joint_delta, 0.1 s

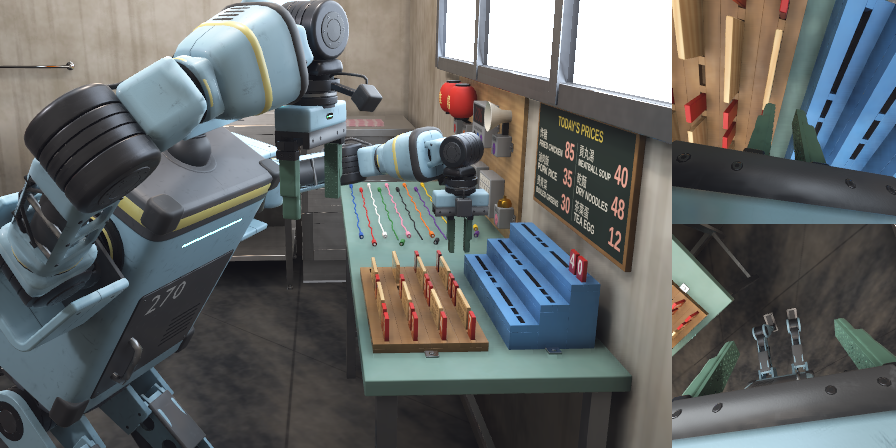R joints 160 30 -86 97 -53 107 -106, 415 -120 333, 0 0 -100, 0 -100 0, 110. L joints 109 81 -65 100 89 -101 -46, 455 507 92, 1 0 -100, 90 43 1, 22. Torso joints 330. Base. Camera 795 -901 541, -39 88 -27, 91 41 -1

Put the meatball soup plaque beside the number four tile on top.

R500500500499499500499500 L454557484535506558482500 B500500500
